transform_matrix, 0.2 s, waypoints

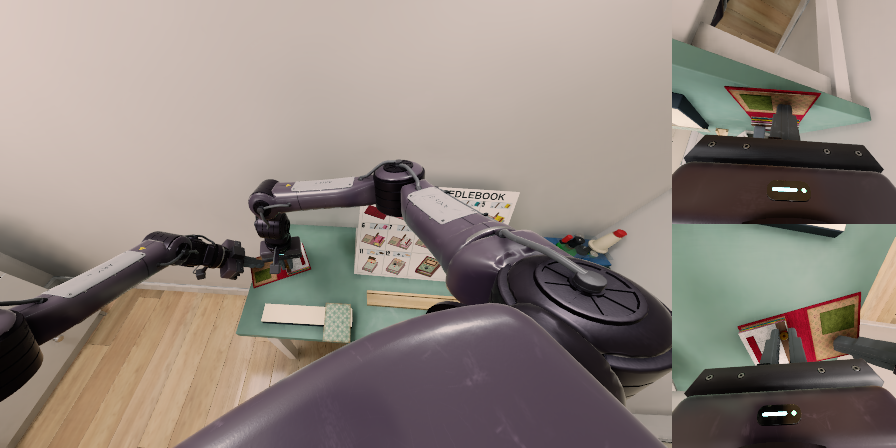R 496 -62 835, 0 0 -100, 33 94 0, 12. L 553 16 818, -11 -66 -74, 99 -16 0, 0. Base. Head -29 52. Camera 123 -36 1482, 54 -30 -79, -48 -88 0
right matrix: -0.945 0.327 -0.002 0.496 0.327 0.945 0.004 -0.062 0.003 0.003 -1.000 0.835; gripper: 0.012
left matrix: 0.121 0.987 -0.107 0.553 0.730 -0.162 -0.665 0.016 -0.673 0.002 -0.739 0.818; gripper: 0.000
base: 0.000 0.000 0.000
head: -0.498 0.901

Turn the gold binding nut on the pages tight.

right matrix: -0.945 0.327 -0.003 0.496 0.327 0.945 0.003 -0.062 0.004 0.002 -1.000 0.834; gripper: 0.027
left matrix: 0.120 0.987 -0.108 0.552 0.733 -0.161 -0.661 0.017 -0.670 0.000 -0.742 0.815; gripper: 0.001
head: -0.496 0.901
